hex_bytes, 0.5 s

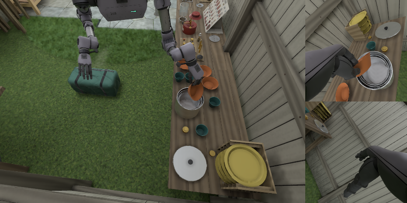R -447 773 672, -11 83 -55, 39 -47 -79, 96, tips 15 -12 123, 26 106 124, 5 106 125, -16 106 122, -40 102 103. L 245 777 597, -2 100 4, -68 -4 73, 0, tips 15 -42 123, 21 -55 125, 5 -54 125, -12 -42 56, -28 -40 52. Base. Camera 1867, -1 86 51, 100 2 0

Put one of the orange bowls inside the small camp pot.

8008008008008008000008008008008008008008008008008008008008008008008F98558627E381588AFFF80A81180D8008008008008107F47FF7F48017FA7E97EB800800800
